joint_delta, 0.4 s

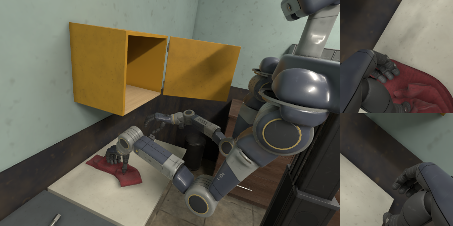R joints -14 14 46 80 60 -52 -77, 590 -256 910, 57 20 -80, 75 26 60, 44, tips 15 17 124, 21 76 125, 4 76 125, -13 77 121, -27 79 109. L joints -9 27 -2 73 16 -66 -25, 573 60 869, 0 0 -100, -83 56 0, 51, tips 15 -14 124, 21 -80 125, 4 -80 125, -12 -80 122, -27 -82 109. Torso joints 661. Base. Camera 199 642 1428, 28 -88 -38, -93 -35 14

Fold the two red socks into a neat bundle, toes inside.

R500500500500500500500501t500499500i500500500m500500500r500500500l500500500 L460545502432433578620501t500500500i500500500m500500500r500500500l500500500 B500500500
